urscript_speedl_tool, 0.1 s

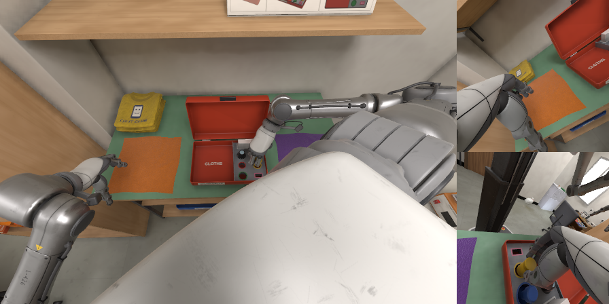R 123 637 336, -1 100 0, -63 -1 -78, 23, tips 15 28 134, 26 67 136, 7 66 135, -12 47 60. L -349 521 195, 0 100 0, 7 0 -100, 104, tips 9 10 133, 25 -112 135, 6 -113 135, -11 -113 131. Base. Head -40 60. Camera 711, 0 86 50, 100 0 0

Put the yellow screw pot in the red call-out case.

speedl(in_tool([-0.002, -0.001, 0.022, 0.00, 0.00, 0.00]), a=5) # right
rq_move(236) # right
set_thumb([0.000, 0.000, 0.000]) # right
set_index([0.000, 0.000, 0.000]) # right
set_middle([0.000, 0.000, 0.000]) # right
set_ring([0.000, 0.000, 0.000]) # right
speedl(in_tool([0.000, 0.000, 0.000, 0.00, 0.00, 0.00]), a=5) # left
rq_move(0) # left
set_thumb([0.000, 0.000, 0.000]) # left
set_index([0.000, 0.000, 0.000]) # left
set_middle([0.000, 0.000, 0.000]) # left
set_ring([0.000, 0.000, 0.000]) # left
set_base([0.000, 0.000, 0.00])
set_head([0.00, 0.00])
